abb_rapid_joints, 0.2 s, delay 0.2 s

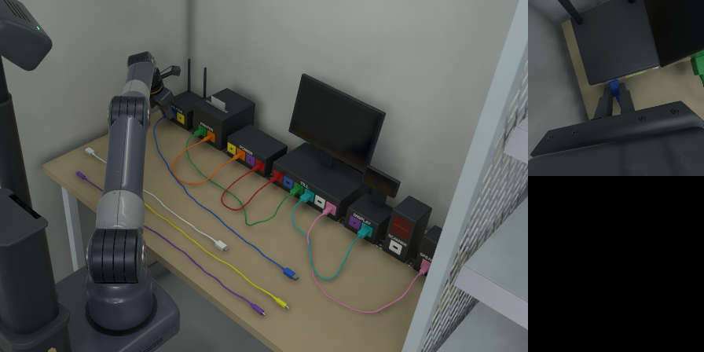R joints -45 73 19 -18 71 49, 633 476 846, 42 0 -91, -1 -100 -1, 15. Torso joints 401. Base. Camera -528 -834 1969, 62 48 -61, 66 -75 8
MoveAbsJ [-44.8,72.8,19.2,-18.2,70.6,49.2], vmax, fine, tool0;
g_MoveTo 14.7;
Set_torso [400.6];
Set_base [0.0,0.0,0.0];

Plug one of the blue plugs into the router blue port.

MoveAbsJ [-44.7,73.8,17.4,-18.3,71.7,48.6], vmax, fine, tool0;
g_MoveTo 25.7;
Set_base [-0.3,-0.1,0.0];
